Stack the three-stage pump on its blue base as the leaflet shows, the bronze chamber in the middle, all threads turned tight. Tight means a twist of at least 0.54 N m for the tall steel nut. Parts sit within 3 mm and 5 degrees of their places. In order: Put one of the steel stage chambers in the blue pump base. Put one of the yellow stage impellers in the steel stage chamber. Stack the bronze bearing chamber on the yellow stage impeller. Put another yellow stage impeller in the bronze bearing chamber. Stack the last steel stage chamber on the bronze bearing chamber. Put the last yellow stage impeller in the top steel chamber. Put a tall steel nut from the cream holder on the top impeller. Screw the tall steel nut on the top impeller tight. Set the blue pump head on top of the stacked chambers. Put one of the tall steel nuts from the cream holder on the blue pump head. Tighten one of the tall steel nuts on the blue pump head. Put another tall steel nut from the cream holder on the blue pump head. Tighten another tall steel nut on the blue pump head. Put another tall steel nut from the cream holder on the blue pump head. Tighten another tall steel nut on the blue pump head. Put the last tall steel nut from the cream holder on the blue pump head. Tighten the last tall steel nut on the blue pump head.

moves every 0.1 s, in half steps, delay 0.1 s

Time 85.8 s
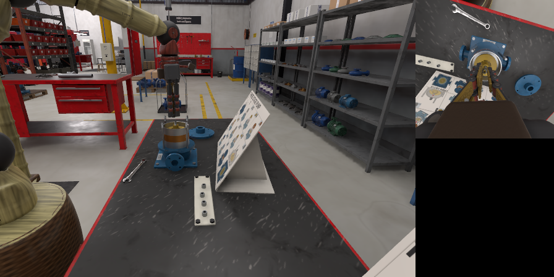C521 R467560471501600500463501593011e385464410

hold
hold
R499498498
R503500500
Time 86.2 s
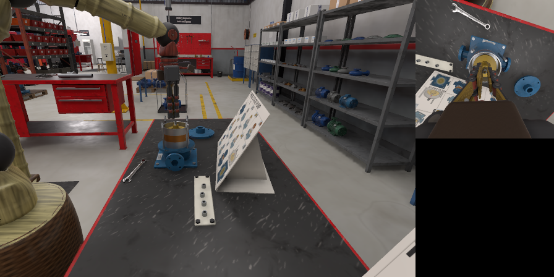C521 R467560471501600500463500593011e385464409

R506504501
R506504501
R506506501
R503506500
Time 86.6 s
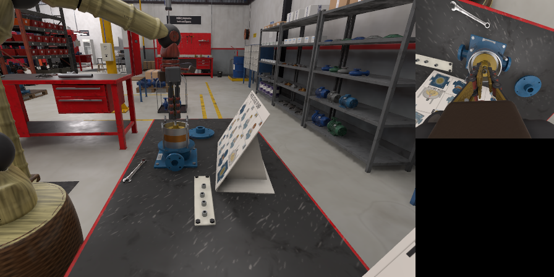C521 R468562471501600500463500593011e386465410

R502508499
R502506499
R499506498
R499506498
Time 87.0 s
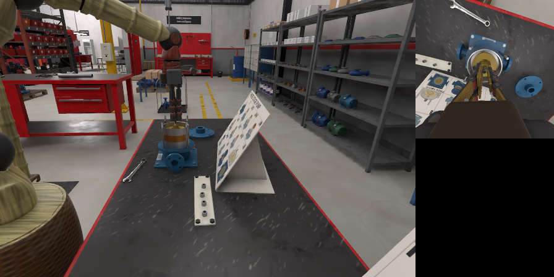C521 R469564471501600500463500593011e387465411

R499510498
R499510498
R499506498
hold
